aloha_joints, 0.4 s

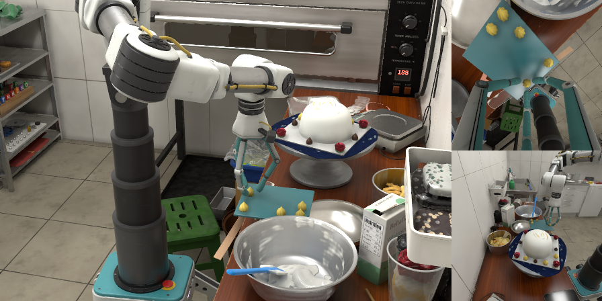R joints 78 65 -102 119 -106 73 49, 363 -244 891, 0 0 -100, -99 -14 0, 29, tips 0 -21 199, 18 10 199, -18 10 199. Torso joints 453. Base. Camera 475 -1476 1628, -12 88 -46, 99 13 -1
[1.367, 1.141, -1.775, 2.079, -1.855, 1.282, 0.847, 0.16, 0.000, -0.021, 0.199, 0.018, 0.010, 0.199, -0.018, 0.010, 0.199, 0.453, 0.000, 0.000, 0.000]

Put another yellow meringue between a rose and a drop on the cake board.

[1.353, 1.135, -1.778, 2.072, -1.868, 1.270, 0.851, 0.16, 0.000, -0.021, 0.199, 0.018, 0.010, 0.199, -0.018, 0.011, 0.199, 0.453, 0.000, 0.000, 0.000]
